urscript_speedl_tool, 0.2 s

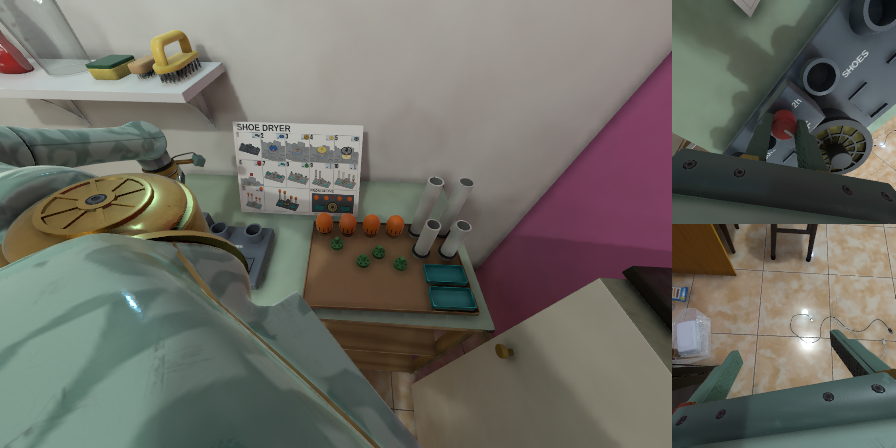R 94 873 -595, -4 81 -59, -97 -16 -16, 110. L -422 473 468, 0 100 0, 37 0 -93, 28. Base. Head 50 49. Camera 1389, 0 75 66, 100 0 0

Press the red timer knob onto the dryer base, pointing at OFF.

speedl(in_tool([0.000, 0.000, 0.000, 0.00, 0.00, 0.00]), a=5) # right
rq_move(0) # right
speedl(in_tool([-0.001, 0.000, 0.023, 0.00, 0.00, 0.00]), a=5) # left
rq_move(255) # left
set_base([0.000, 0.000, 0.00])
set_head([0.00, 0.00])
